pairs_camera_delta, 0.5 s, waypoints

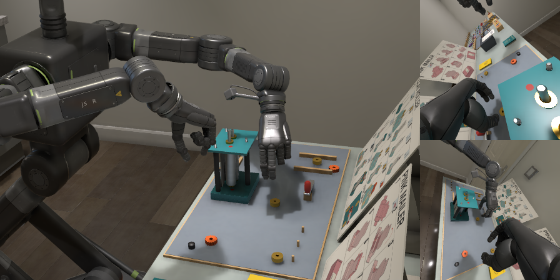R -31 26 1238, 6 89 45, 86 -27 44, 14, tips 15 26 124, 15 67 125, 6 43 74, -10 40 66, -22 39 60. L 145 72 1430, 10 89 44, 10 -45 89, 34, tips 15 -23 124, 23 -71 125, 6 -73 125, -10 -40 65, -21 -39 59. Base. Camera 821, -6 -89 -45

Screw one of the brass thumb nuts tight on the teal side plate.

R: position x=+0 y=+0 z=+0 grip=+1 thumb thumb_x=+0 thumb_y=+0 thumb_z=+0 index index_x=+0 index_y=-1 index_z=+0 middle middle_x=+0 middle_y=+0 middle_z=+0 ring ring_x=+0 ring_y=+0 ring_z=+0 little little_x=+0 little_y=+0 little_z=+0 | L: position x=+17 y=+54 z=+17 rotation rx=+0.7 ry=+1.8 rz=+3.8 grip=+3 thumb thumb_x=+0 thumb_y=+2 thumb_z=+0 index index_x=+0 index_y=-1 index_z=+0 middle middle_x=+0 middle_y=+0 middle_z=+0 ring ring_x=+0 ring_y=+0 ring_z=+1 little little_x=+0 little_y=+0 little_z=+1 | base forward=+0 left=+0 turn_left=+0.0
